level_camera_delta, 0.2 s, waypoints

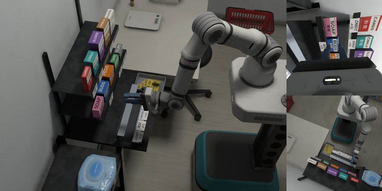R -74 1214 1018, -97 17 19, -17 -99 3, 26. Camera 1446, 0 76 65, 100 0 0

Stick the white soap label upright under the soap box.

R535534531499500496500
